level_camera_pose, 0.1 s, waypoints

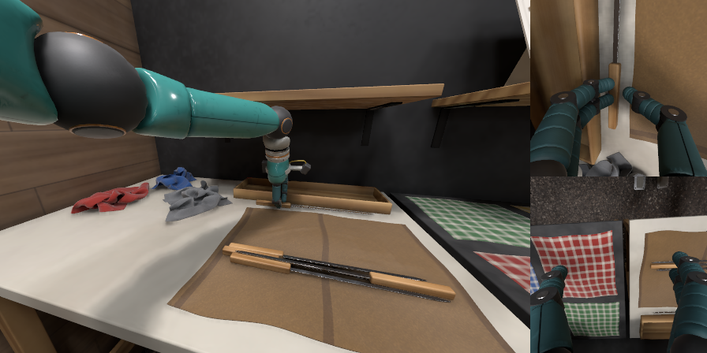R 349 44 78, 0 100 0, -97 0 24, 126, tips 0 -75 146, 12 74 147, -12 74 147. L 43 222 487, 7 95 30, -22 31 -93, 10, tips 0 14 146, 12 -13 146, -12 -13 147. Base. Head 13 17. Camera 249, 0 29 96, 100 0 0
R587511270500600500403500524126t500500500i500500500m500500500 L511556372507595530478531407010t500500500i500500500m500500500 B500500500 E500500

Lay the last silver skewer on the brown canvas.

R587511269500600500403500523126 L511556371507595530478531408010
